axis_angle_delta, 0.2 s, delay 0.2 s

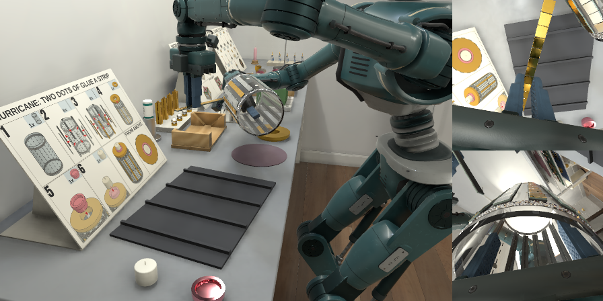R 389 -22 187, -25 97 -1, -43 -12 -90, 82. L 521 105 218, 1 1 -100, -74 67 0, 12. Base. Camera 397 949 459, 5 -92 -40, -100 -5 0

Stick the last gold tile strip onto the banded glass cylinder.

right position: -0.1 0.0 0.2; rotation: 0.97 0.22 0.00 0.9; gripper: 11.0
left position: -4.5 -2.8 7.8; rotation: -0.01 0.03 -1.00 28.3; gripper: 0.7
base: 0.0 0.0 0.0
